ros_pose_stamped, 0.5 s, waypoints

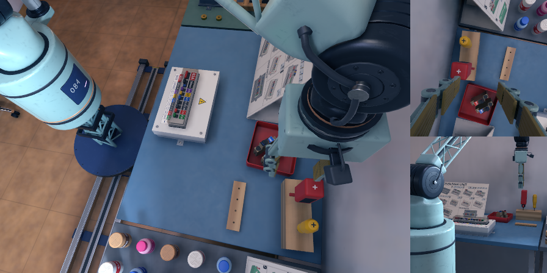R 948 -281 277, 4 -2 -100, -100 -7 -3, 81. Camera 838 -455 794, -17 38 -91, 97 20 -10
pose: {position: {x: 0.9477, y: -0.2811, z: 0.2771}, orientation: {x: -0.730, y: 0.683, z: -0.022, w: 0.004}}
gripper: {position: 0.0805}

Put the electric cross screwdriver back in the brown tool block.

pose: {position: {x: 0.8509, y: -0.2523, z: 0.2933}, orientation: {x: -0.731, y: 0.683, z: -0.014, w: -0.002}}
